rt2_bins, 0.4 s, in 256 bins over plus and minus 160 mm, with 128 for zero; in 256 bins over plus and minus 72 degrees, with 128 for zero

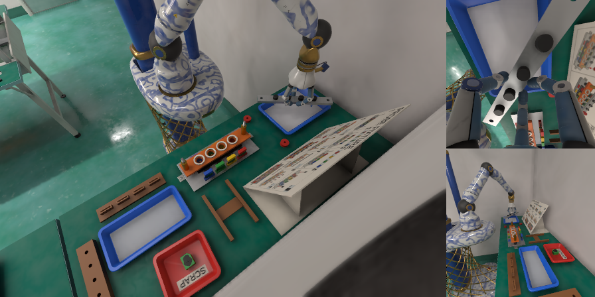R 414 316 99, -1 0 -100, 77 -64 0, 30, tips 0 -31 147, 14 13 143, -14 13 143. Base. Camera 746 -204 678, -46 26 -85, 57 82 -5

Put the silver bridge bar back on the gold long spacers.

0 127 82 174 130 130 139 227 128 128 128 128 128 128 128 128 128 128 128 128
